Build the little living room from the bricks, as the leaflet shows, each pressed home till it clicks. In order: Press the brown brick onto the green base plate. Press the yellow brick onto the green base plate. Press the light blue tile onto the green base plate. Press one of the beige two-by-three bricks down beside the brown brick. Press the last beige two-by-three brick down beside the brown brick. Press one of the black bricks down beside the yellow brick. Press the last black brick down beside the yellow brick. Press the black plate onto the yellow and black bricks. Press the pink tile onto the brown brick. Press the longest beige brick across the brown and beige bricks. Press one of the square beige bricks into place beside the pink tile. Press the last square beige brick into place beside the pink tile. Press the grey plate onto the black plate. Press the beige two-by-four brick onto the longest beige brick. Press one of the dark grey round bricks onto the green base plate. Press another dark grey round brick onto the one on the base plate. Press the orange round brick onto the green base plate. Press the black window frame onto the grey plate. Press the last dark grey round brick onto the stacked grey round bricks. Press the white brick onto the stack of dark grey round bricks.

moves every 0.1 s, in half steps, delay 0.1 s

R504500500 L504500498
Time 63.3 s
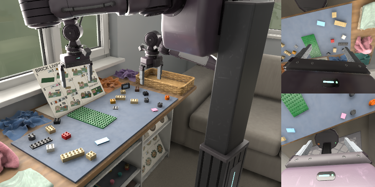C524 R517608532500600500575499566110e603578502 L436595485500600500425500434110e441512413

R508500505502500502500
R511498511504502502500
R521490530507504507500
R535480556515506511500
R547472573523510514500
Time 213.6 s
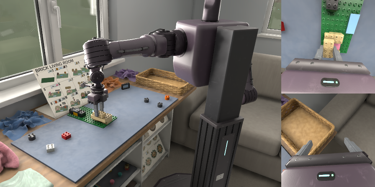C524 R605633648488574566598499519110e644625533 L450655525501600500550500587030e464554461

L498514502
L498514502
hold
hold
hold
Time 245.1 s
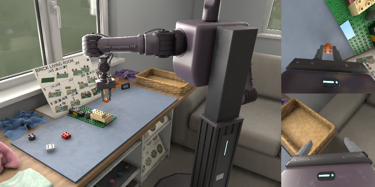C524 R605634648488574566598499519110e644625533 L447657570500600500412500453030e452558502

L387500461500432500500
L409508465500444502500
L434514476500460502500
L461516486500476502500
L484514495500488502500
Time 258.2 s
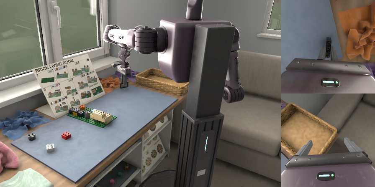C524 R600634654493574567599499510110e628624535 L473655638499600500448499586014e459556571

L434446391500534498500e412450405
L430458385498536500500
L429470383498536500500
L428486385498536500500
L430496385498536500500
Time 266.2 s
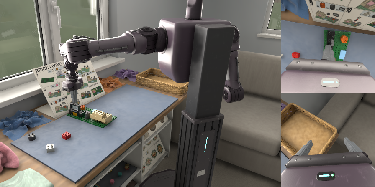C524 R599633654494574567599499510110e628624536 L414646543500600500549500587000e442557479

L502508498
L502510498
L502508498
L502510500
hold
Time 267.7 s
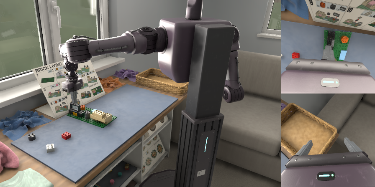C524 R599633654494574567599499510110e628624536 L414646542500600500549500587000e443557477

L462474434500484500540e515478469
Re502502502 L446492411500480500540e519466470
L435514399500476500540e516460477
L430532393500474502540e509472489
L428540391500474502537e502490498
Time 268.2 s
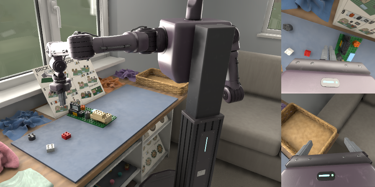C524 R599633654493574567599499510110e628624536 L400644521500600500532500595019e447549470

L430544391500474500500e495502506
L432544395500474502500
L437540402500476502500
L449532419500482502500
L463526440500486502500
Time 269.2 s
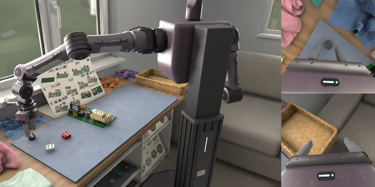C524 R599633654494574567599499510110e627625536 L376659486500600501504499600048e442552478

L504496500498504500500
L502492500500512500500
L502490498500532500500
L502488498500552500500
L502494498500566500500
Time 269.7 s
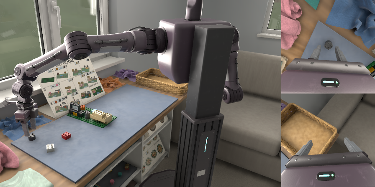C524 R599633654494574567599499510110e627625536 L376658486500600500521500598048e442551478

L500500498500572500500
L500506500500564500500
L500508500500550500500
L500506498500530500500
L502502498500514500500
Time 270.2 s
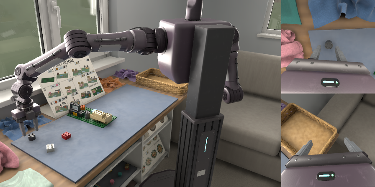C524 R599634654494574567599499510110e627625536 L375659485500600500570500572048e441551480

L504498500500506500500
L502498500
L502498498
hold
hold
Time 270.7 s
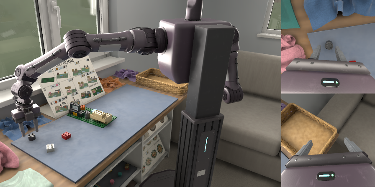C524 R599633654494574567599499510110e627625536 L375660485500600500573500569048e441551481

L504506500
L504514502500502502500
L504520502
L504522500500500500460
L502516500500500500460
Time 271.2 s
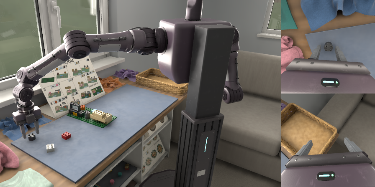C524 R599634654494574567599499510110e627625536 L376664486500600500573500568048e440553482

L502510500500500500460
L502502498500500500460
L502498498500500500468
L502498498
hold
hold
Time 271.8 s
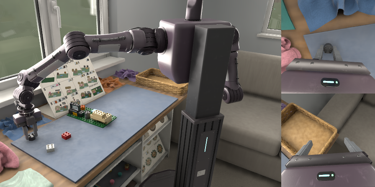C524 R599633654494574567599499510110e627625536 L376666486500600500573500568030e440553483

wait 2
L508490503
L515480509500498502500
L534462527502494500500e518482458
L554446543502492500500
L575440559500490500500
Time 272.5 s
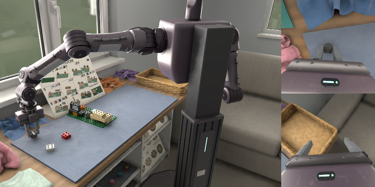C524 R599633654494574567599499510110e627624536 L380660490499600500571500570030e445549474

L586442570500488498500
L589452577500486498500
L591466577500486498500e520498476
L591482577500488500500e514506483
L591494577500486500500e505508492
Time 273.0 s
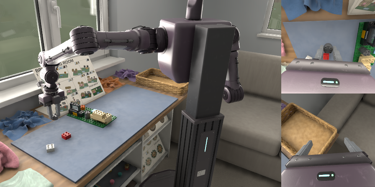C524 R599634654494574567599499510110e628624536 L404648510499600500563501578030e453546464

L591498575500486498500
L589500575500488498500
L582508568502488500500
L569514557502490500500
L550516541500492498500
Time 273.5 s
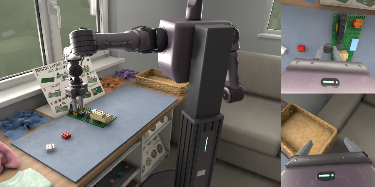C524 R599634654494574567599499510110e628624536 L427649530499600500553500585030e449547468

L532514525
L517510512
L508504503
hold
hold
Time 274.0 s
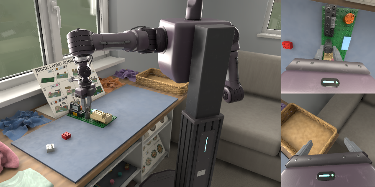C524 R599633654494574567599499510110e628624536 L433652535500600500551500586030e447548471

hold
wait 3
L502504500500498500500
L500508500
L500508500
L502506500
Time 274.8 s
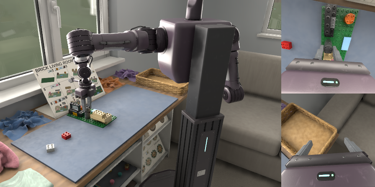C524 R599633654494574567599499510110e628624536 L432653535500600500550500587030e446549472

L502504500
L498500500
L498500498
L503500494
L507500495
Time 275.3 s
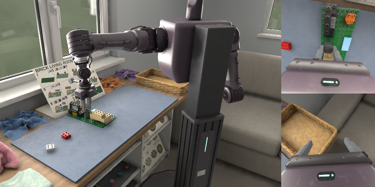C524 R599634654494574567599499510110e628624536 L432654535500600500550500587030e446549472

L508500497
L508500503
L506500505
L502502502
L500506500
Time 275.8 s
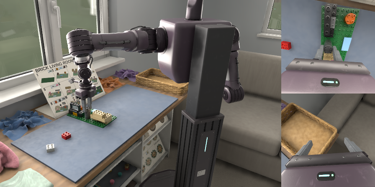C524 R599633654494574567599499510110e628624536 L433654535500600499550500587030e446549473

L500514498e498508502
L500520498
hold
L500514498
hold
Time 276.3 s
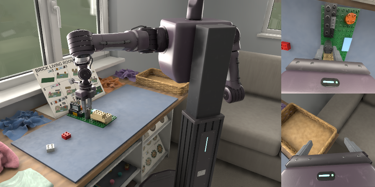C524 R600634654493574567599499510110e628624536 L433655535500600500550500587030e446550473

L500514498
L500512498500500500514
L500506498500500500508
L502498498
hold
L502496498
hold
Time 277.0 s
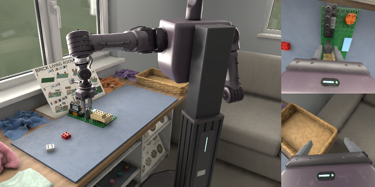C524 R599633654494574567599499510110e628624536 L432655535500600500550500587038e446549472

hold
hold
hold
L502492500
L502482498
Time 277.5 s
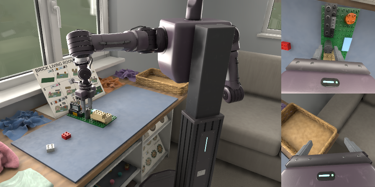C524 R599633654494574567599499510110e628624536 L432654535500600500550500587038e446549472

L501464492
L496448482500504500510
L486442458500512500500
L476444431500518500500e547470450
L465458404500526500500e557446449
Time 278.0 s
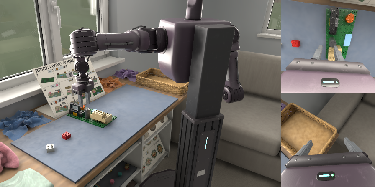C524 R599634654494574567599499510110e628624536 L429641526500600500557500582048e454545463

L458476388500530500500e558440459
L453504381500532500500e547458470
L453532381500534502500e532476481
L453550381500534502500e515486493
L455556379500534500500e502496500
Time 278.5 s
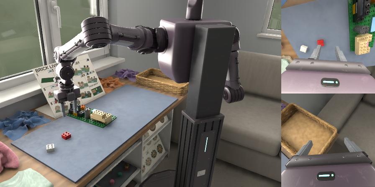C524 R599633654494574567599499510110e628624536 L416645495500600500579500561048e465535456

L457554383500532500500
L458552392500530502500
L466544412500526502500
L476532433500518502500
L488518461500510502500
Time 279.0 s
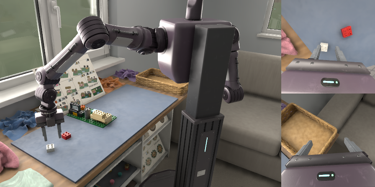C524 R599633654494574567599499510110e627625536 L406658468500600500592500540048e460537459

L496508484500506502500
L501502494
hold
hold
L500506498
L498516496498500498500
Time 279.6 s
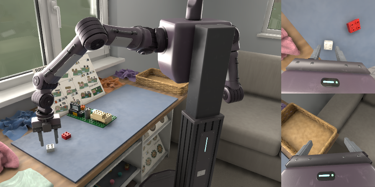C524 R599633654494574567599499510110e627625536 L405660466499600500593501537048e460538459

L498522498e489518505
L500524500500500500460
L502518498500500502460
L504508498500500500460
L502502500
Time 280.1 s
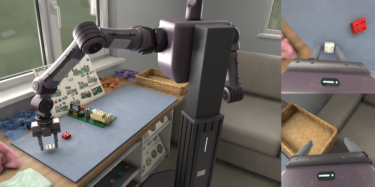C524 R599633654494574567599499510110e627625536 L404666465500600500593500537048e457541461

hold
L502498500500500500460
L502498498500500500469
hold
hold
hold
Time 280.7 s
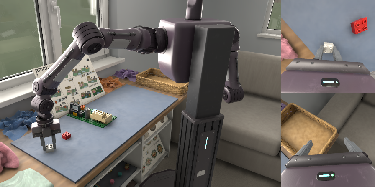C524 R599633654494574567599499510110e627625536 L404666465500600500593500537030e457541461

L505488507500498502500
L508476517500496502500
L520456540500488500500
L532438569502480500500
L541428594500474500500e532480479
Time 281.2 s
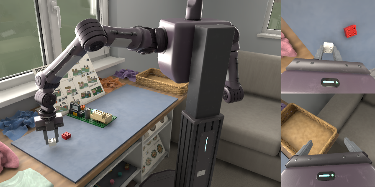C524 R599633654494574567599499510110e627625536 L408657474499600500589501545030e462536458

L548428611500470500500
L551438619500466498500
L551454619500466498500
L551474621500466500500e472524515
L551490619502466500500e459536526
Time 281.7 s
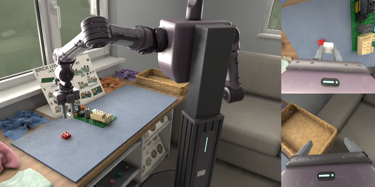C524 R599634654494574567599499510110e628624536 L421643506499600499571501570030e463537457

L549498615502468498500e450534536
L546500609500470500500e446532543
L540508588500476500500
L530514565502482500500
L519516538502488500500
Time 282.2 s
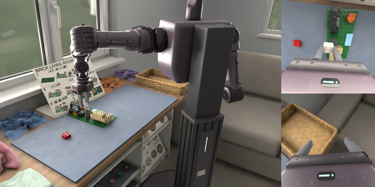C524 R599634654494574567599499510110e628624536 L432644533500600500551500586030e450545468

L511514515500494500500
L506508505
L502504500
hold
hold
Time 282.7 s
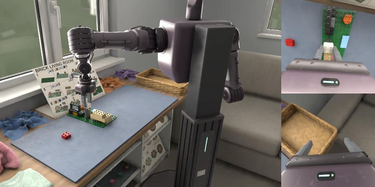C524 R599633654494574567599499510110e628624536 L433647535500600500549500587030e448546470

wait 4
L504504500
L504508500500500498500
L504508500
L502506498
L500502496
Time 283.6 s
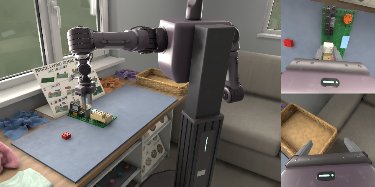C524 R599633654494574567599499510110e628624536 L433649535501600500549500587030e447546471

L500500496
L504500496
L506500499
L506500503
L503500506
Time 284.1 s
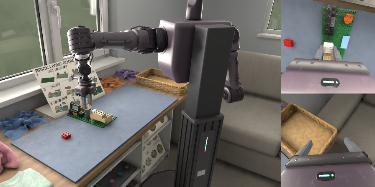C524 R599633654494574567599499510110e628624536 L433649535500600500549500587030e447546471

L500500504
L498500502
L500502500
L502504498
L502512498
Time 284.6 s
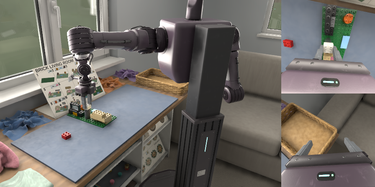C524 R599633654493574567599499510110e628624536 L433649535501600500549500587030e447546471

L502518496
L502516496
hold
hold
hold
L502506498500500500515
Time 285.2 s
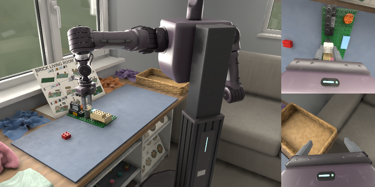C524 R600634654493574567599499510110e628624536 L433650535500600500549500587030e447546472

L502498500500500500508
hold
hold
L504498498
hold
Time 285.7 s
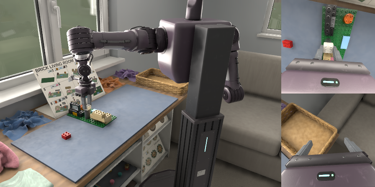C524 R599633654494574567599499510110e628624536 L433650535500600500549500587036e447546472

hold
hold
hold
L502488498500500500540
L502476498500500500540
L505456494500500500540
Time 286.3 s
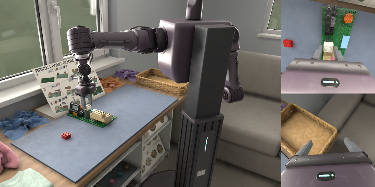C524 R599633654494574567599499510110e628624536 L433647535501600500549500587038e448546471

L507436485500500500540
L517428463500500500540
L526430440500500500540e559444449
L533440423500500502540e579418447
L536452417500500502532e591426450
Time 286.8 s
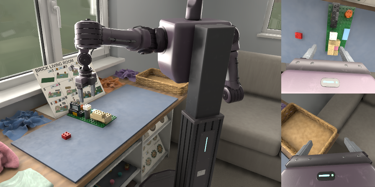C524 R599633654494574567599499510110e628624536 L438630523500600500549500587093e462534459

L531472429e580458459
L524490442e563480470
L514498463
L508500483
L505500494
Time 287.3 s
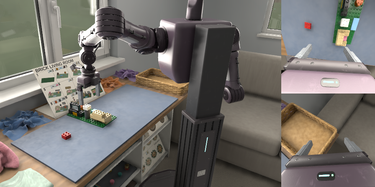C524 R599633654494574567599499510110e628625536 L443627510499600501549500587110e477527451

hold
hold
hold
hold
hold
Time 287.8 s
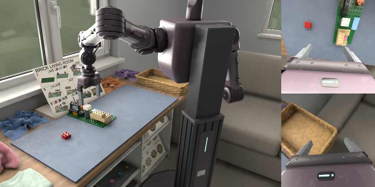C524 R599633654494574567599499510110e628625536 L443627510500600500549500587110e477527451

hold
hold
hold
hold
hold
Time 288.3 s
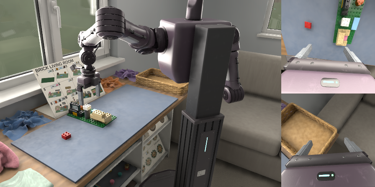C524 R599633654494574567599499510110e628625536 L443627510500600500549500587110e477527451

done
